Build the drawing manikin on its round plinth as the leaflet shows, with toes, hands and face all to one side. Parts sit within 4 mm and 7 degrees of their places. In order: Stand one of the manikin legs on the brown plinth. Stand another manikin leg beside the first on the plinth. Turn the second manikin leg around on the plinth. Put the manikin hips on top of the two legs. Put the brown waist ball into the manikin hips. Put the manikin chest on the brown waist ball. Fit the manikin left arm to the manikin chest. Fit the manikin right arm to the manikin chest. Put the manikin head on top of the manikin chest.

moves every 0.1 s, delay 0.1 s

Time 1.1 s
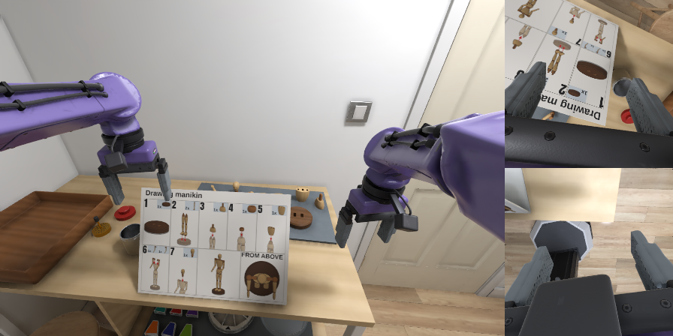C531 R562599331500600500599500513094e537516256 L439579345500600500401500487094e433521261 E492530

hold
R500498500 L500498500
R500493500e500493500 L500493500e500493500
R500485500e500485500 L500485500e500484500
R500477500e500477500 L500477499e500477500
R500472499e500475499 L500471499e500475500
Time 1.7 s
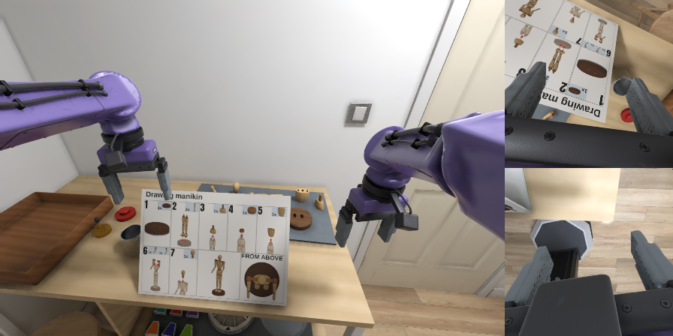C531 R562598331500600500599500513094e537516256 L439578345500600500401500487094e433521261 E492531

R500470499e501475498 L500470499e500475500
R500472500e501476499 L500473500e500476500
R500475500e500476500 L500476500e500477500
R500477500e500477500 L500477501e500477500
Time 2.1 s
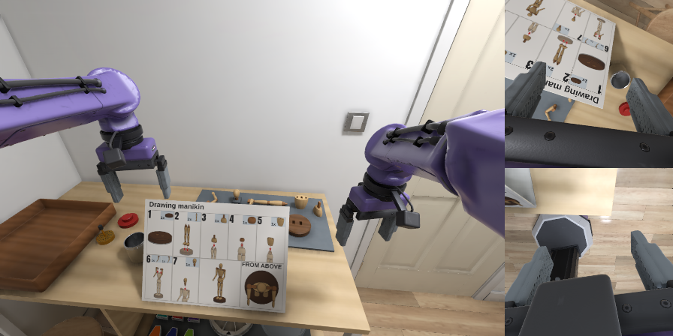C531 R562597331500600500599500513094e537516255 L439577345500600500401500487094e433521261 E492530

R500478500e500477500 L500477500e500477500
R500477500e500477500 L500477500e500477500
R500477500e500477500 L500477500e500477500
R500477500e500477500 L500477500e500477500
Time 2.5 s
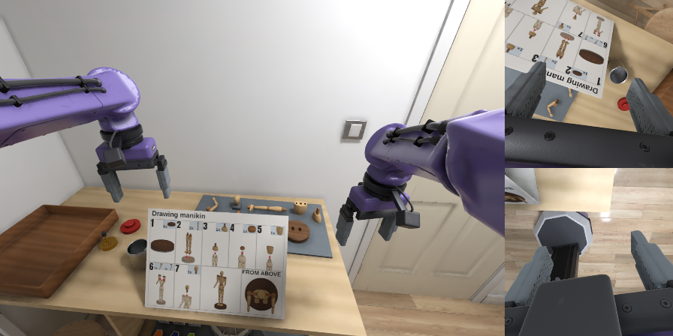C531 R562597331500600500599500513094e537516255 L439577345500600500401500487094e433521261 E492530

R500477500e500477500 L500477500e500477500
R500481500e499477501 L500480500e500477500
R500487500e499481503 L500487500e500480500
hold
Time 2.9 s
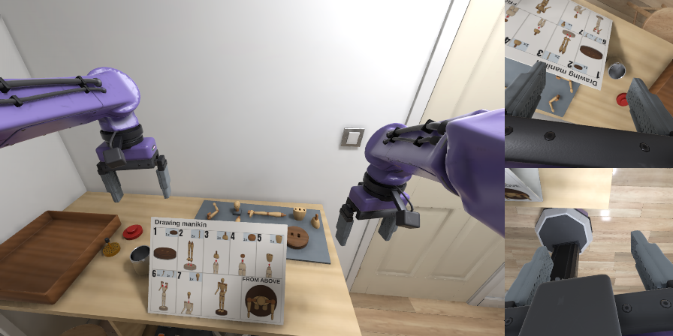C531 R562597331500600500599500513094e537516255 L439577345500600500401500487094e433521261 E492530

hold
hold
hold
hold
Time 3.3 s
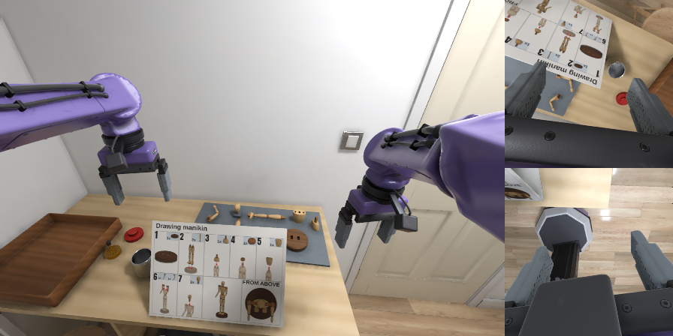C531 R562599331500600500599500513094e537516256 L438579345500600500401500487094e433521261 E492530

hold
B507500499
B521500496
B536500493
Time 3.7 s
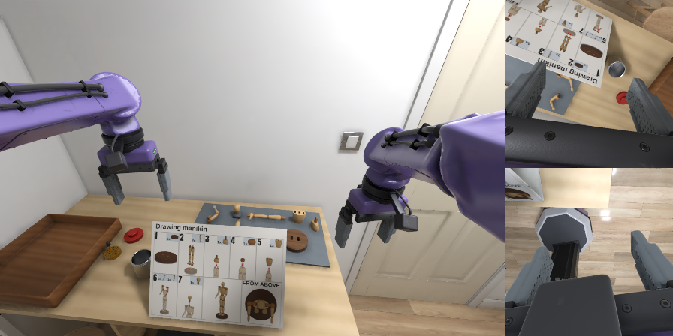C531 R562598332500600500599500513094e537516257 L438578345500600501401500487094e433521262 E492531

B547500491
B551499490
B548499490
B537500493
